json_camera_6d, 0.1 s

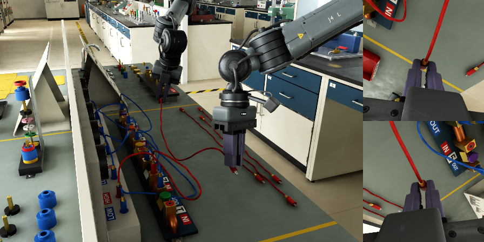R -70 -86 1153, -22 79 58, -97 -25 -3, 11. L 117 89 741, 0 99 13, 78 -8 62, 11. Base. Camera 493, 0 -92 -39
{"right": {"position": [-0.070, -0.086, 1.153], "rotation": [-0.123, 0.565, -0.816, -0.967, -0.253, -0.030], "gripper": 0.011}, "left": {"position": [0.117, 0.089, 0.741], "rotation": [-0.628, -0.104, 0.771, 0.778, -0.082, 0.623], "gripper": 0.011}, "base": [0.000, 0.000, 0.000]}

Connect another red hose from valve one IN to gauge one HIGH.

{"right": {"position": [-0.089, -0.092, 1.123], "rotation": [-0.205, 0.443, -0.873, -0.947, -0.314, 0.063], "gripper": 0.000}, "left": {"position": [0.095, 0.078, 0.722], "rotation": [-0.680, -0.217, 0.700, 0.729, -0.093, 0.679], "gripper": 0.000}, "base": [0.000, 0.000, 0.000]}
